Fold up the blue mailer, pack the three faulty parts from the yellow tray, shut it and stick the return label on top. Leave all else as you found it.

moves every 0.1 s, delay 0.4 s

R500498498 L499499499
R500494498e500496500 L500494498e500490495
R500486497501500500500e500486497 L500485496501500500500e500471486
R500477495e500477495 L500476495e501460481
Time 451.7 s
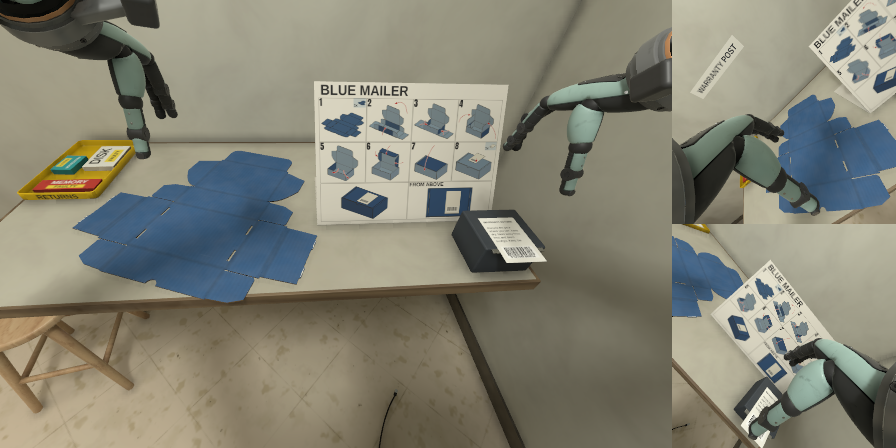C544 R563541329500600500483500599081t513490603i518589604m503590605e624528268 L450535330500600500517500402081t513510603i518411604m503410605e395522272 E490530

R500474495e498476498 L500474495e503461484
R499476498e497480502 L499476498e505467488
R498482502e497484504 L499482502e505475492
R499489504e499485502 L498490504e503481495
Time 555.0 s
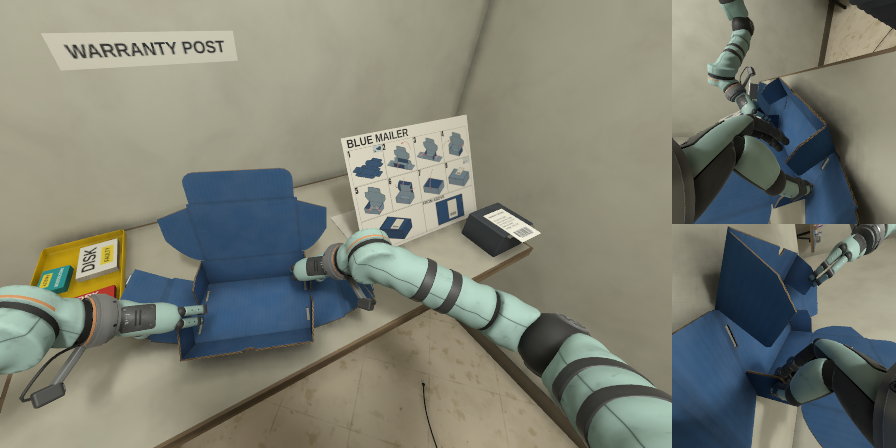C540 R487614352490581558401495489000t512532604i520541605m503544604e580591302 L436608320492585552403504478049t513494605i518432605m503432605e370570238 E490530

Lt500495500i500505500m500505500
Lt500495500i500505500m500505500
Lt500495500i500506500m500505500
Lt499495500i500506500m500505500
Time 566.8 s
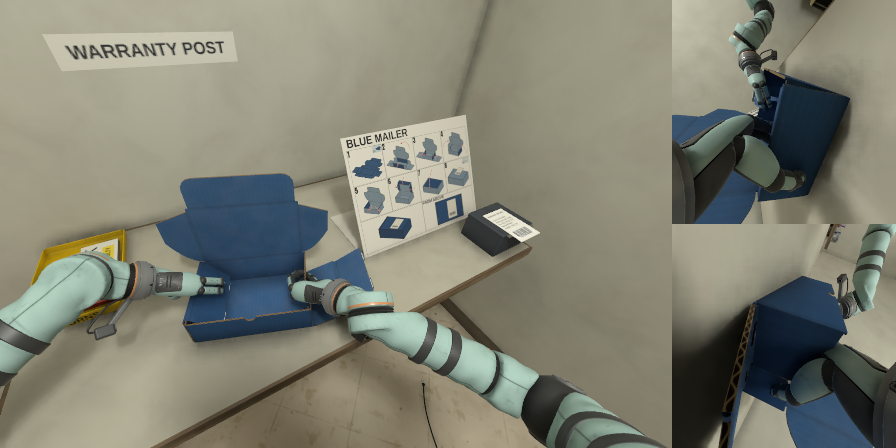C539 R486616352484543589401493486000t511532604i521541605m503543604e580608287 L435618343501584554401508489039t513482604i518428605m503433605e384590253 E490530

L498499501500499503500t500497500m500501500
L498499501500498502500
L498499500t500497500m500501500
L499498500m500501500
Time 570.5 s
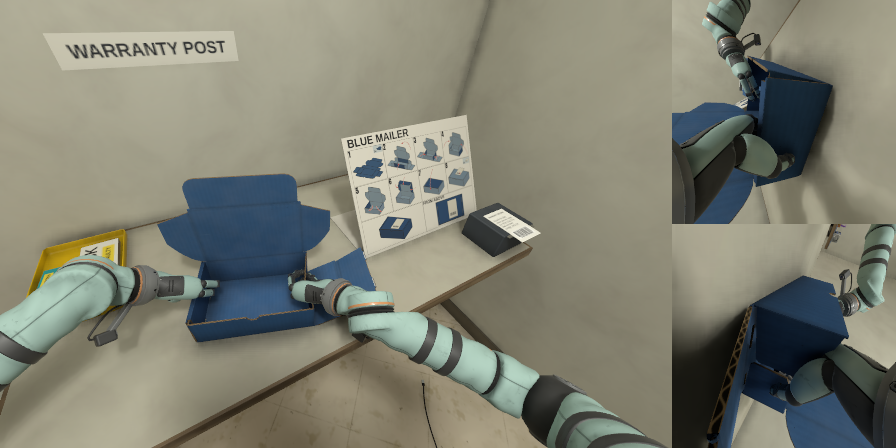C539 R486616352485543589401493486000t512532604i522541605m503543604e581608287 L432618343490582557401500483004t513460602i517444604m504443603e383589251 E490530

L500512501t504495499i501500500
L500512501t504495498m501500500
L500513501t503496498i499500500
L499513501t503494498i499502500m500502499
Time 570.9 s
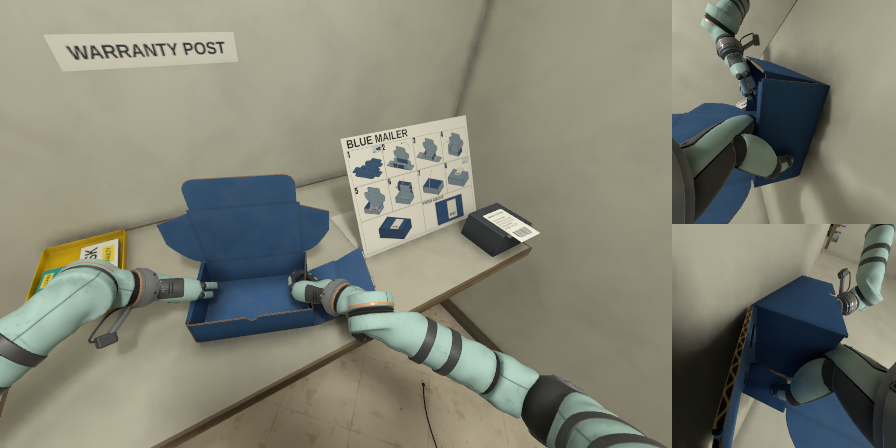C539 R486616352485543589401493486000t512532604i522541605m503543604e580608288 L431621343491581557401501483005t510460602i517442604m503442605e383590251 E490530

Li500501500
Lt503495499i500501500
L499512502m500501500
hold
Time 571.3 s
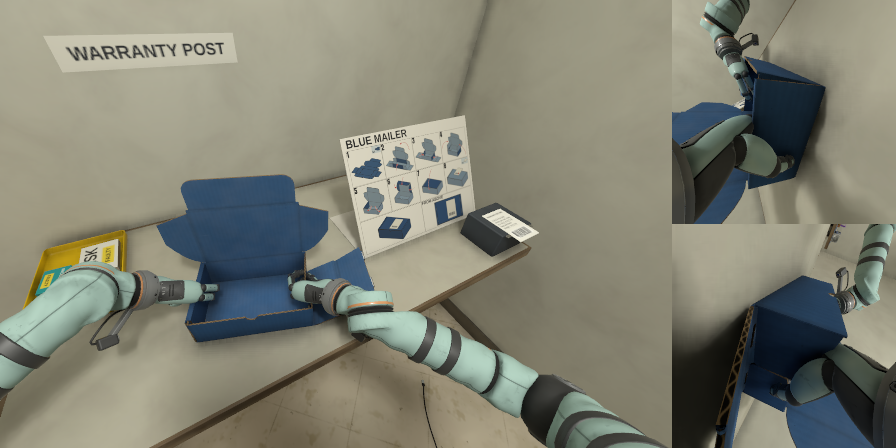C539 R485616353484543589401493486000t512532604i522541605m503543604e580608288 L431621343491583556401501483007t511461602i517442605m504442605e382590252 E490530

Lt502496499
L500513502t500499500
L501514502t500501500i500499500m500499500
L501515502i500498500m500498500
L500516503t501501499i500497500m500497500
Lt501499499i500497500m500497500
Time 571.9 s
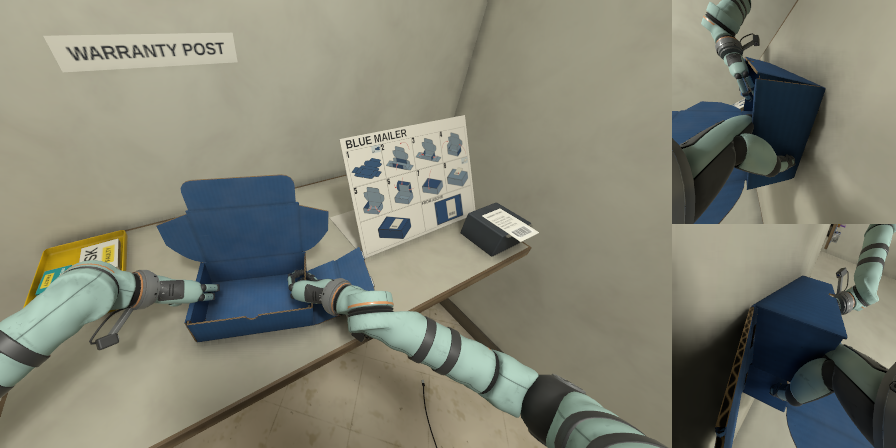C539 R485616353484543589401493486000t512532604i522541605m503543604e580608288 L431622343492583555401502483007t511462603i517442605m504442605e383590252 E490530

L499513502t501505499i500494500m500494500
L499509502t502520500i500489501m500490501
L499505503t503523499i500492500m500492500
L499500503t502517500i500496500m500496500
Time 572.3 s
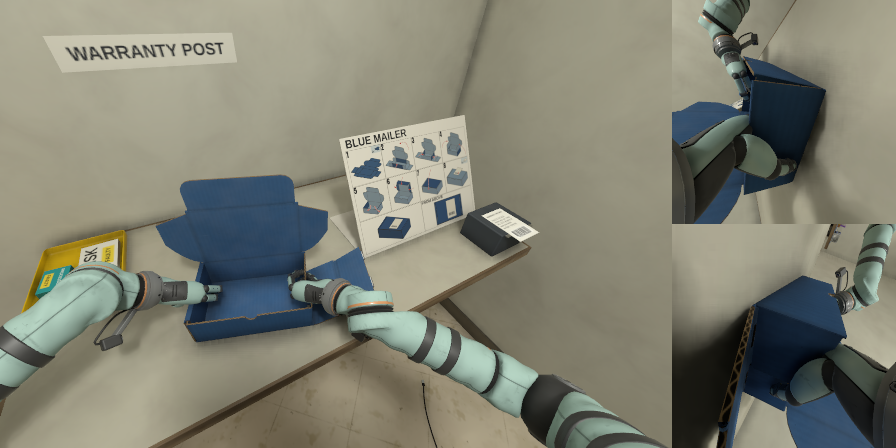C539 R485616353484543589401493486000t512532604i522541605m503543604e580608288 L432622343491583554402501483014t510467604i517440605m503440605e383590252 E490530

L499496502t501507500i500501500m500501500
Lt500500501i500503500m500503500
L500498500i500504500m500504500
hold
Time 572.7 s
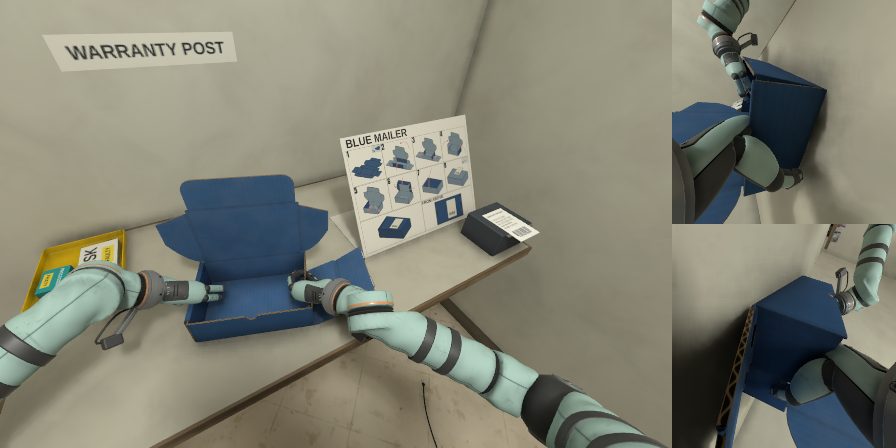C539 R486616352484543589401493486000t512532604i522541605m503543604e580608288 L433622343491583555401500483044t513487603i517431605m503431605e383590252 E490530

hold
Rt502513496i495491497m500498499 L500498500t500504500i500497500m500497500
R501503503t501504499i498497499m500499500 L500495500t500508500i500493500m500492500
R501500502499500499500t500499500i501500500m500501500 L501490500m500493500
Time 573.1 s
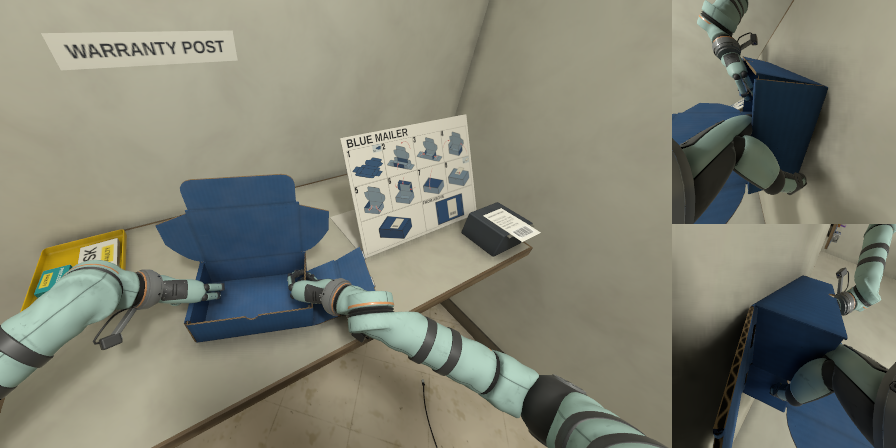C539 R486616352485543589401493486000t512532604i522541605m503543604e580608287 L432621343490582557401500483039t512486604i517434605m503434605e383590251 E490530

R502495502497500499500t500498500i502501500m500501500 L501484500
R504487500493500498500t500498500i502502500m500502500 L501474500
R505479497488500498500t500498500i501502500m500503500 L502466499499500500500
R507475496485500498500t501495500i501510500m500507500 L507468498497500499500
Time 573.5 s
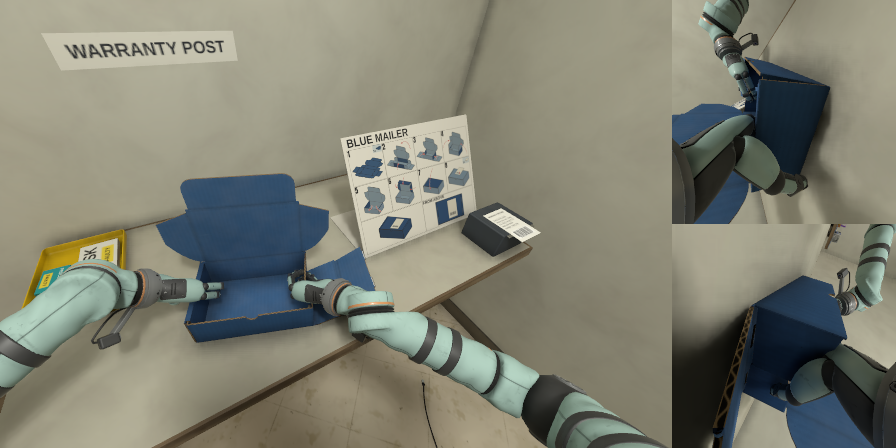C539 R486616352485544588401493486000t511531604i520542606m503544605e581607287 L433619343490582557401500483050t512492604i517429605m503429605e383589251 E490530

R511476497484501497500t501490500i499514500m500512500 L511475499494499498500
R517479498484501497500t501485500i498518500m500515500 L519486500490497497500
R522481500483500498500t501482500i498518500m500517501 L525495500487496497500
R525482502483501498500t500484500i497517500m500517501e515471511 L528499500486496496500
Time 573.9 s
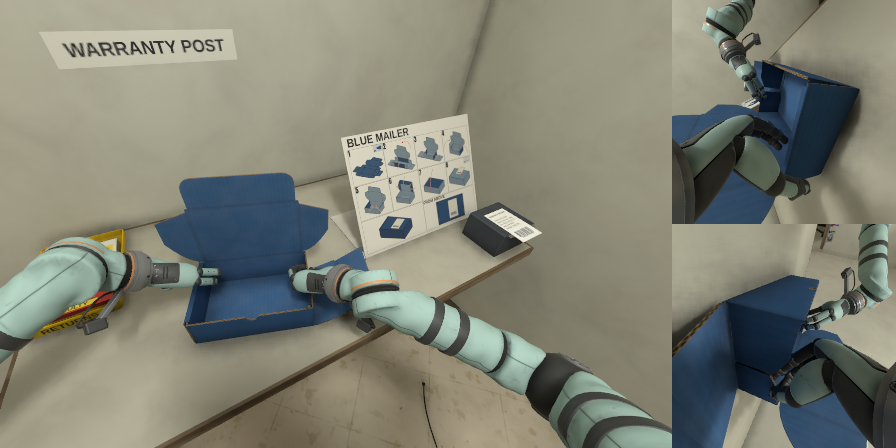C540 R488608351486559580401494487006t511528604i522545606m503547605e583599294 L434607342491583555401500483053t512494604i517428605m503428605e380582254 E490530

R527482503483501498500t500490500m500512500e514473508 L527501500486496495500
R527482502483501498500i498506500 L522507499486497496500
R527484502483501498500 L516515499485498496500
R529489502486499500500 L509524498485499497500
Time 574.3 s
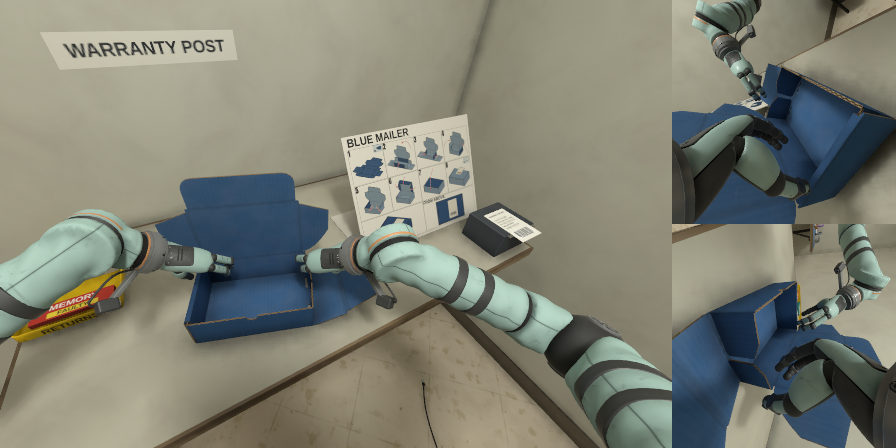C540 R497601350490577563401495490044t513510605i520567606m503566606e589586300 L443604342493592539403502478054t512494604i517428605m503428605e384577263 E490530

R532495503490496502500 L504531498486499497500
R537504505495493505500 L502529498489500498500
R541512507499491509500 L500524499492500499500
R543516507501490510500 L500518499494500499500
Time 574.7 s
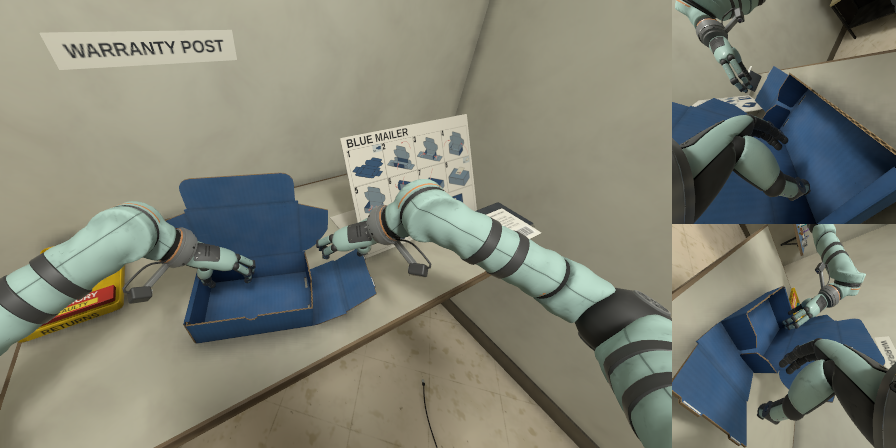C540 R509595351491590543401495492055t512506605i518572606m503573605e597575301 L451611341497599516404501474054t512494604i517428605m503428605e390578270 E490530

R540516507501490509500 L500514499496500499500
R523509504501494506500 L500508499
R506503501 L499504499499500500500
R499500500
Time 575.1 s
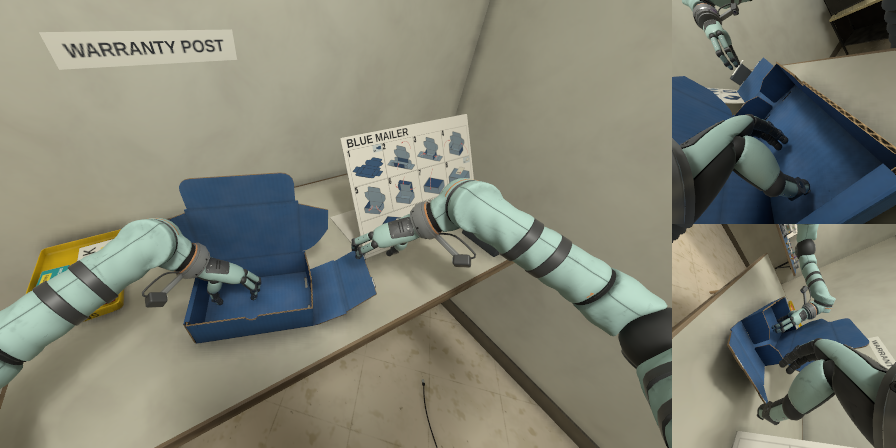C540 R526599353476590537404483479055t512505605i518572606m503573605e607578292 L451623341500600502404500474054t512494604i517428605m503428605e394581272 E490530

Lm500498501
Li501499501
Lt501499500
R498499500 Lm500498501
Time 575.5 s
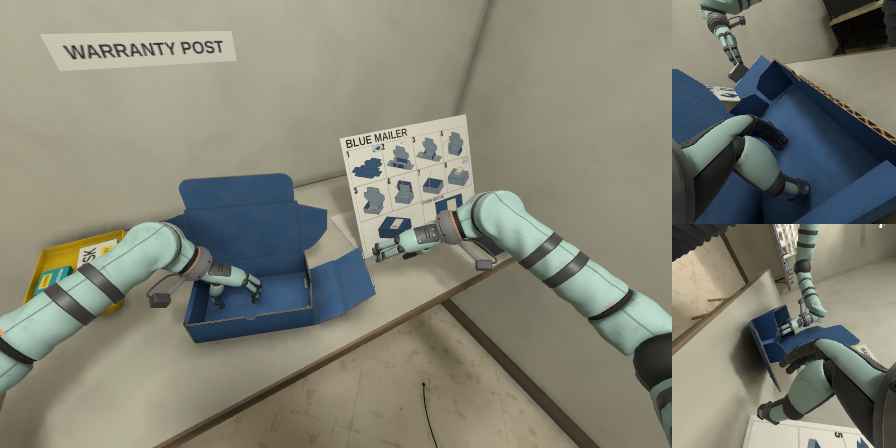C539 R532602355469588536406477474055t512505605i518572606m503573605e608581289 L451624341501600500404500473054t512495604i517428605m503428605e395582273 E490530

R497498500 L499504499500500501500
Lt501499501m500498501
hold
Li500499500
Li500498499m499497500
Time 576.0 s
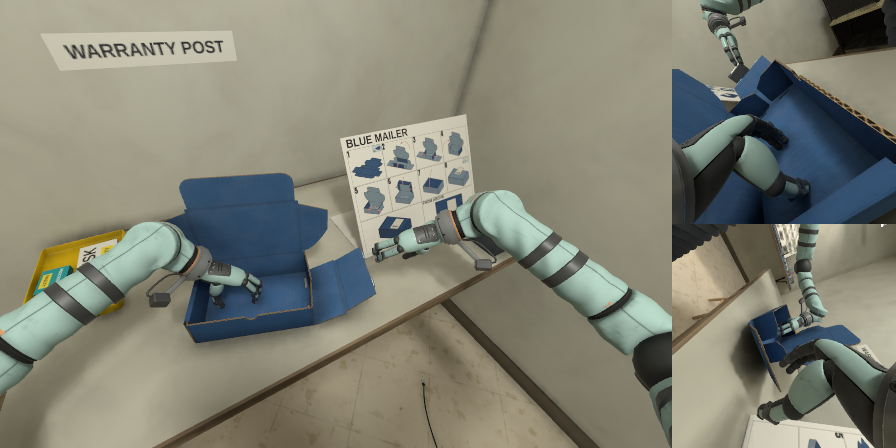C539 R532602355469588537406478474055t512505605i518572606m503573605e608581290 L451624341501600500404501473054t513494604i518428606m504428605e395582273 E490530

R500507500500499501500 Lt500498500i500499500m499500500
R500522502500498503500 Lt500493500i500503500m500502500
R499532503499497504500 Lt501487499i500507500m500504500
R497535503499497504500 Li500508500
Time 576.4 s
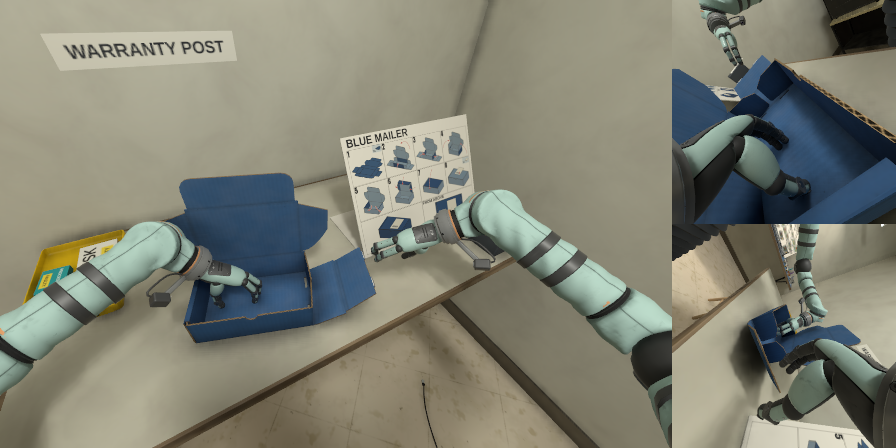C539 R532602355469588537406478474055t512505605i518572606m503573605e607581290 L451624341501600500404501473054t513494605i518428606m504428605e395582273 E490530

R492529501500498503500
R485518499500498503500 Lt500494500i500505500m500501500
R478508497 Lt500499500i500503500m500499500
R473503495499499501500 Lt500502500i500501500m500498500
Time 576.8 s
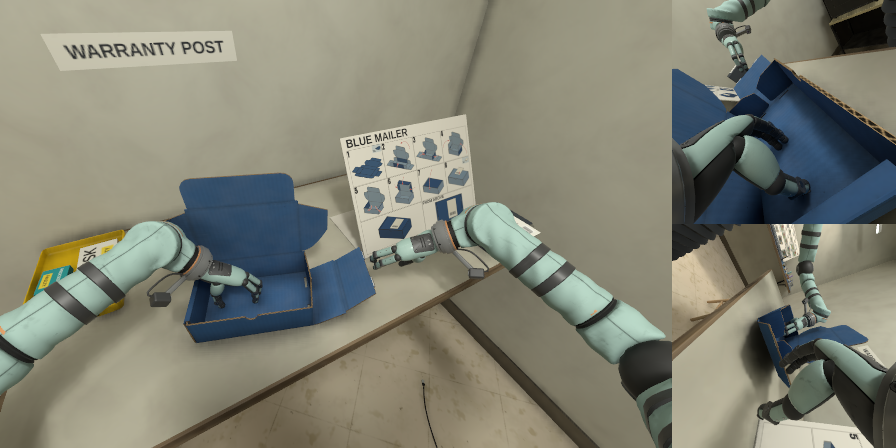C539 R531613356464587534408473471055t512505605i518572606m503573605e603589288 L451624341500600500404500473050t512492605i518428606m504429605e395582273 E490530

R471499495499499502500 Lt500503500
R471497495499499503500 Lt500504500i499500500m500498500
R471494495498499504500 Lt500505500
R473488497498498504500 L498504498i500499500
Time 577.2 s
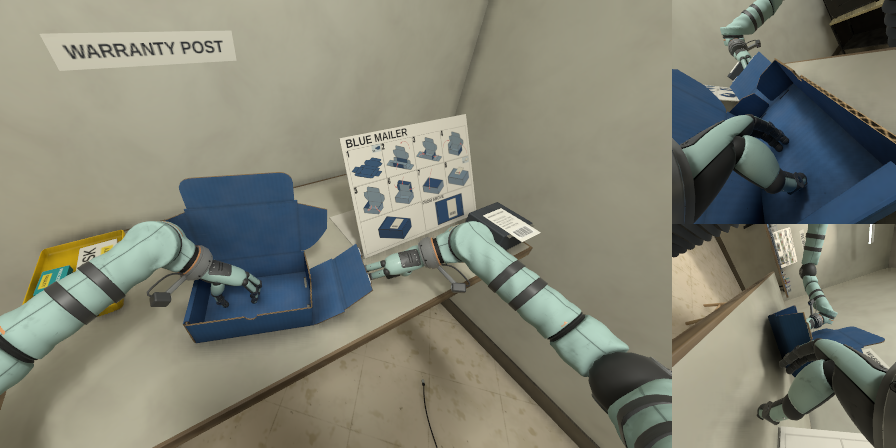C540 R524620356459585533410469469055t512505605i518572606m503573605e597594289 L451624341500600500404500473044t513487604i518429606m504431605e395582273 E490530

R475485497498498504500
R475482497497498504500 Lt500505500m500499500
R477480497497498503500
R478478498497499502500
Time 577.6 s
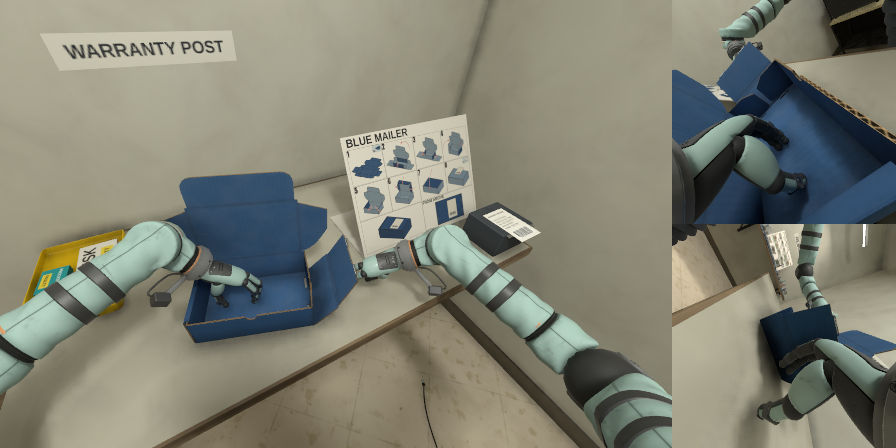C540 R511619354454584530413464468055t512505605i518572606m503573605e591596292 L451624341500600500404500473045t513487604i518430605m504429605e395582273 E490530

R478480497497499502500m500502501
R478485496498499504500
R479491496498498506500
R480499496497496509500i499506500m500501500 Li500499500
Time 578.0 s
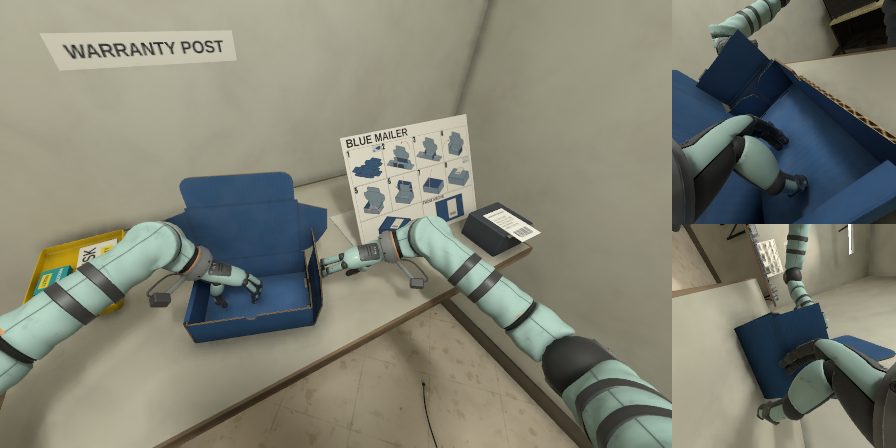C540 R500610353449583524416458467054t512505605i518572606m503571605e586594297 L451624341501600500404501473049t513490604i518429605m504428605e395582273 E490530

R480506496497496510500i499510500
R481509495498497508500i500511500
R486507496499499504500i500509499
Ri501505499
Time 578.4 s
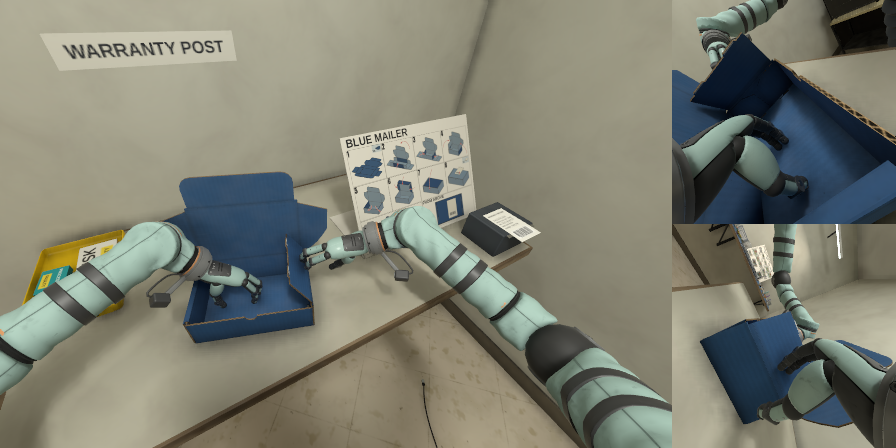C540 R491606351441578519421449466051t512505605i518565605m503573606e579595299 L451624341501600500404500473049t513491604i518429605m504428605e395582273 E490530

R498501500500500500500
Ri501500500
Ri501498501
R499501499502502496500t500504500i501493501m500495500
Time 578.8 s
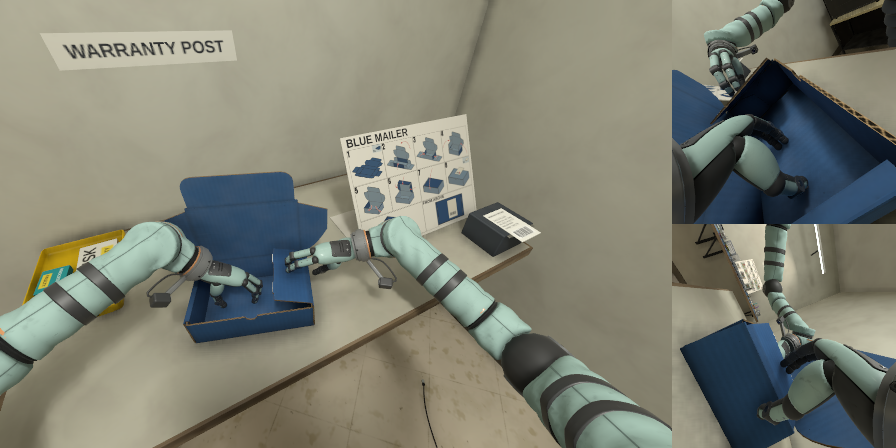C540 R485608350434574515427442465057t512505605i517576605m503573606e575599298 L451624341501600500404500473050t513490604i518429605m504428605e395582273 E490530

R498504499505505488500i500493501
R497506499507507483500t500504500m500495500
R498507499508508483500t500504500m500494500
R499509500508507485500t500504500i500495500m500494500
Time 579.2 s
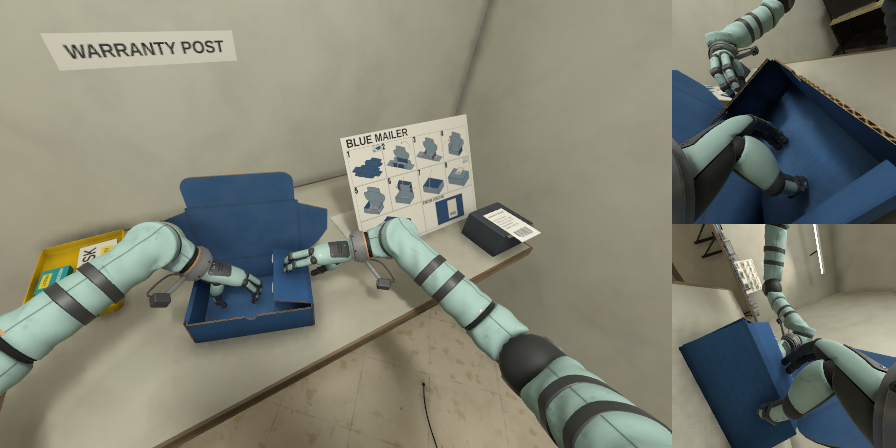C540 R485609350435574516426442465057t512506605i518578605m503573606e575599298 L451624341500600500404500473050t513490604i518429605m504428605e395582273 E490530

R499510501508506488500t500504500i500501500m500497500
R500510501508505490500t500504500m500501500
R500510500508506490500t500504500
R501508500508506490500t500504500
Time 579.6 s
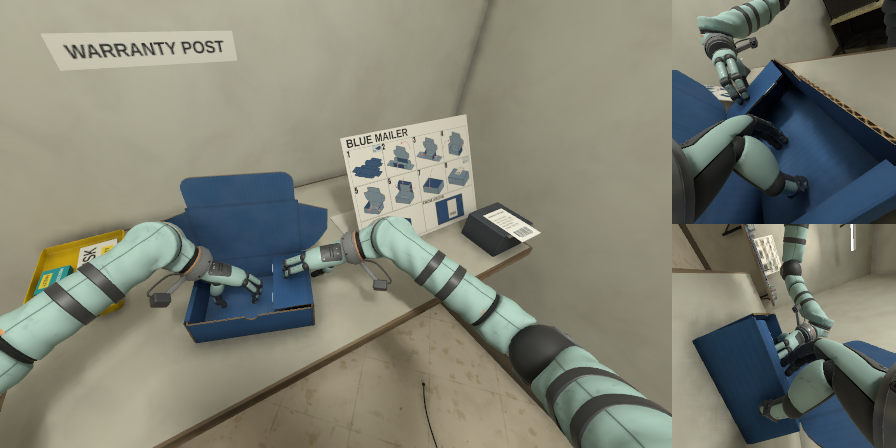C539 R485612350456584530412465469047t513510605i518573606m503567606e579594300 L451624341500600500404500473050t512490604i517428605m503428605e395582273 E490530

R501506500508505491500t500504500
R501506501507505492500t500504500
R502505501507505494500t500504500
R502503501506504495500t500504500
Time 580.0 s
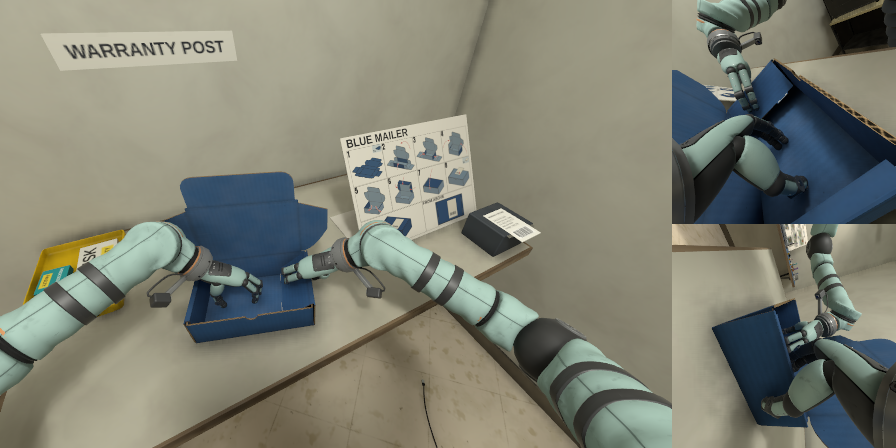C539 R485617351472586544405483474044t513515605i518575605m503568606e579593301 L451624341500600500404500473050t512490604i517428605m503428605e395582273 E490530

R502501501
R502499501501501498500t500503500
R503499500500502498500t500503500m500499500
R503499500500502498500t500504500
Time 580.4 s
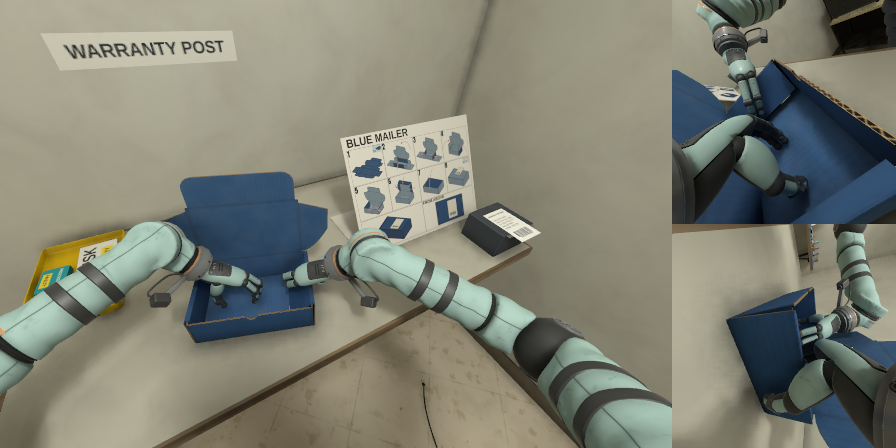C539 R487619352485582555402495480040t513519605i518575605m503569606e579593301 L451624341500600500404500473050t512490604i517428605m503428605e395582273 E490530

R502498501i500501500m500499499
Rt500503500
R501497500t500503500m500499500
Rm500499500
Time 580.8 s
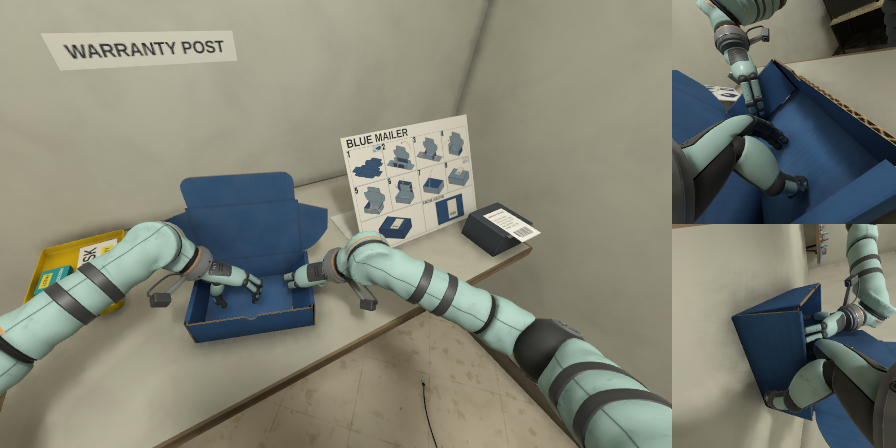C539 R488619352490582556402499483037t513523605i518575605m503570606e579593301 L451624341500600500404500473050t512490604i517428605m503428605e395582273 E490530

R500497501t500503500m500499500
Rt500503500m500499500
Rt500503500
Rt499503500
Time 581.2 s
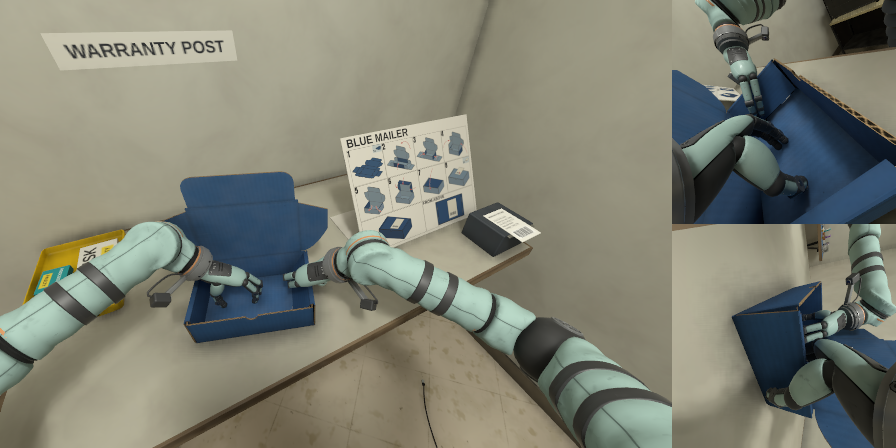C540 R488618352490582557401500483036t513526605i518577605m503572606e579593301 L451624341500600500404500473050t512490604i517428605m504428605e395582273 E490530

Rt499504500m500499500
Ri500499500
Rt500504500
Rt501507497i500494500m500496499
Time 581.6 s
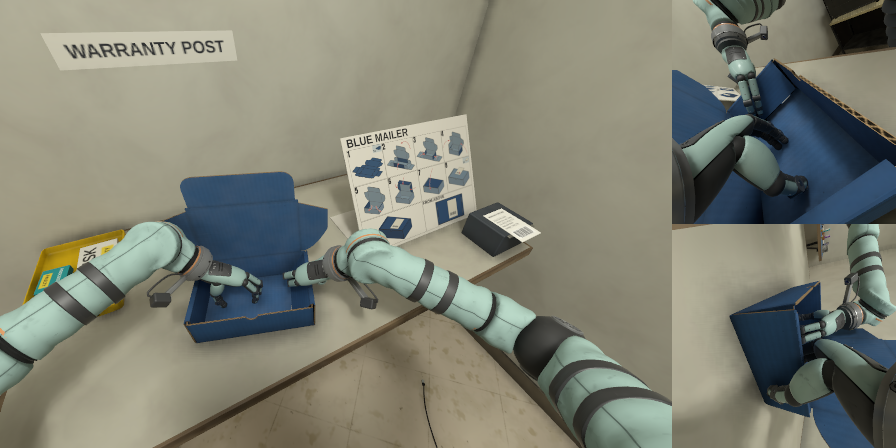C539 R488618352490582557402500483032t513530605i518577605m503572606e579592301 L451624341500600500404500473050t512490604i517428605m504428605e395582273 E490530

Rt503521490i499483500m500491498
Rt505532480i499473498m500485497
Rt505533479i499475497
Rt505533479i500479495m500489497
Rt505532480
